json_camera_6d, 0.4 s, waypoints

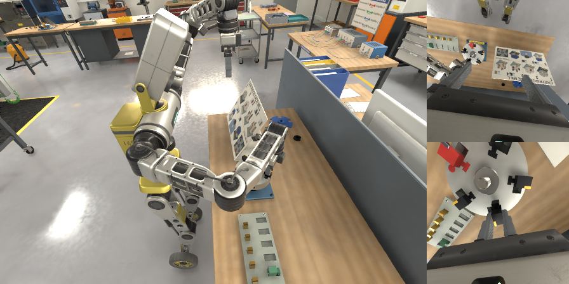R 235 118 832, 6 73 68, 54 -59 59, 20. L 57 -280 740, 7 74 67, 4 -67 74, 110. Base. Camera 1688, -7 -74 -67
{"right": {"position": [0.235, 0.118, 0.832], "rotation": [-0.836, -0.331, 0.438, 0.545, -0.593, 0.593], "gripper": 0.020}, "left": {"position": [0.057, -0.280, 0.740], "rotation": [-0.997, 0.025, 0.078, 0.041, -0.674, 0.738], "gripper": 0.110}, "base": [0.000, 0.000, 0.000]}

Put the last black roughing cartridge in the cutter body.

{"right": {"position": [0.236, 0.129, 0.842], "rotation": [-0.836, -0.330, 0.438, 0.545, -0.593, 0.593], "gripper": 0.000}, "left": {"position": [0.056, -0.280, 0.740], "rotation": [-0.997, 0.025, 0.079, 0.041, -0.674, 0.738], "gripper": 0.110}, "base": [0.000, 0.000, 0.000]}
